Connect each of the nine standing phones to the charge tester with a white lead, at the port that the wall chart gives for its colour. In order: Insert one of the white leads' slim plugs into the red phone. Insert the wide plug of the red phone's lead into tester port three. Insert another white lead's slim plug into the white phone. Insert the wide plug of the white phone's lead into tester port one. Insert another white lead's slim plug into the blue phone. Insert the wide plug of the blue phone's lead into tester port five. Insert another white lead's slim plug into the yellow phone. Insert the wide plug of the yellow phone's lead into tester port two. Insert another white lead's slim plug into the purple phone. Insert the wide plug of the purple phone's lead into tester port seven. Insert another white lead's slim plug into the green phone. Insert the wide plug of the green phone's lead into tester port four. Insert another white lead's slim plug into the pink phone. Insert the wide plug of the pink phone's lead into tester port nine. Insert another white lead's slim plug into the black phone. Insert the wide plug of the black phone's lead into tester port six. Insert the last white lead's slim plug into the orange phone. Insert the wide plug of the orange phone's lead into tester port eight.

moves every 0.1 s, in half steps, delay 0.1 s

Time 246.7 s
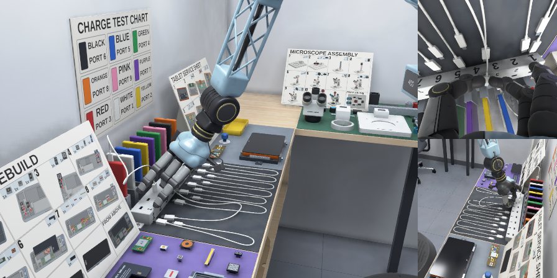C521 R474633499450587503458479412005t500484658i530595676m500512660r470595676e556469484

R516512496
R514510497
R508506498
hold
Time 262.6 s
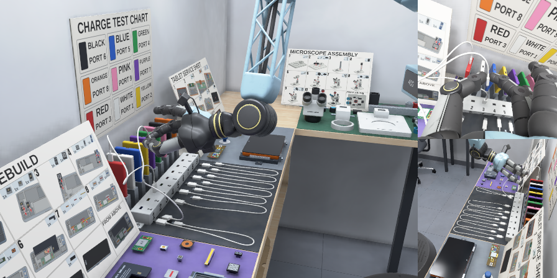C521 R465593484411530533527476593000t500488674i530595676m500511677r470595677e555467500

R476506507479502537500
R449504515488502523500
R425502522496500509500
R429500521
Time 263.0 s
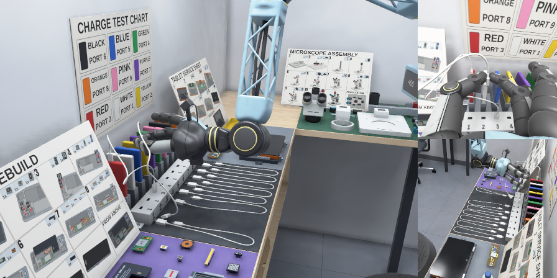C521 R458593485407514533533497594000t500488674i530595676m500511677r470595677e550479502

R449500515
R465500508
R478500506
Rt500517492i500499500m500468482r500499500
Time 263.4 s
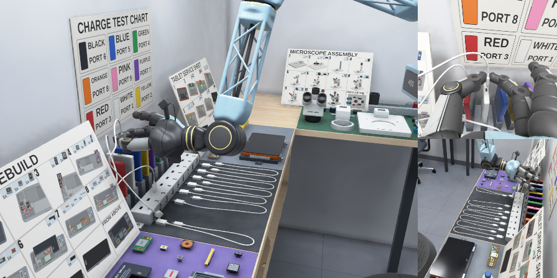C521 R446593489406512533533498594000t500488674i530595676m500511677r470595677e548483504

R498498501t500512495i500497501m500476487r500497501
Rt500506498i500496501m500484493r500497501
Ri500499501
Ri500498500r500499499
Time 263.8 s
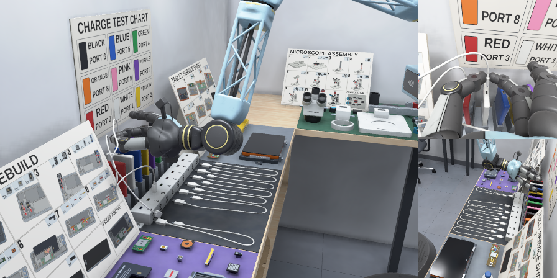C521 R444593489406513532532498595000t500488674i530592677m500511677r470593677e548483504

Ri500496501r500497500
Ri500497500r500497500
Ri500496501r500494501
Ri500496501r500494501
Ri500495501r500494501
